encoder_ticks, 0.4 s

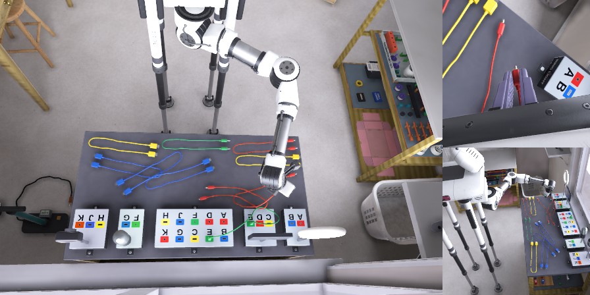R joints -62 92 102 81 -71 -92 24, 768 319 881, -8 43 -90, 72 65 25, 12. Torso joints 666. Base. Camera 1049 -59 1980, -38 13 -92, 9 99 10
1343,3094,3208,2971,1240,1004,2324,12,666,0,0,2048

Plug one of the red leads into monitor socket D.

1308,3070,3093,3004,1177,1081,2143,0,662,0,0,2048
